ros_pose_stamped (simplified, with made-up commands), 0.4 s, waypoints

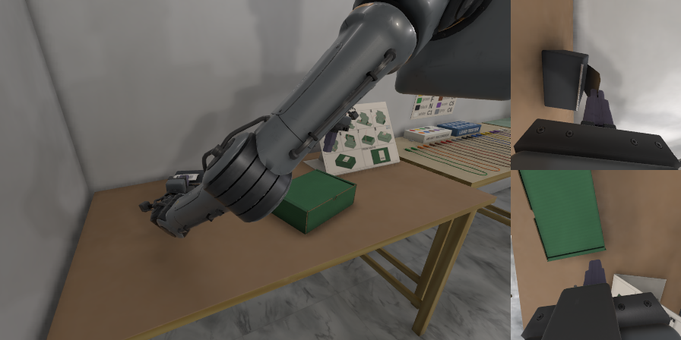R 325 -119 162, 3 24 -97, 99 -16 -1, 0. L 602 309 106, 74 -68 0, 0 0 100, 0. Base. Camera -57 675 461, 62 -67 -41, -73 -68 -1
right_pose: {position: {x: 0.3246, y: -0.1194, z: 0.1618}, orientation: {x: -0.756, y: -0.644, z: -0.092, w: 0.082}}
right_gripper: {position: 0.0000}
left_pose: {position: {x: 0.6023, y: 0.3087, z: 0.1064}, orientation: {x: 0.649, y: 0.284, z: 0.284, w: 0.646}}
left_gripper: {position: 0.0003}
base: {forward: 0.0000, left: 0.0000, turn_left: 0.000}

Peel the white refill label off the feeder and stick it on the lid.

right_pose: {position: {x: 0.3250, y: -0.1195, z: 0.1619}, orientation: {x: -0.756, y: -0.644, z: -0.092, w: 0.081}}
right_gripper: {position: 0.0002}
left_pose: {position: {x: 0.5841, y: 0.3248, z: 0.1499}, orientation: {x: 0.649, y: 0.284, z: 0.284, w: 0.646}}
base: {forward: 0.0001, left: -0.0001, turn_left: 0.000}
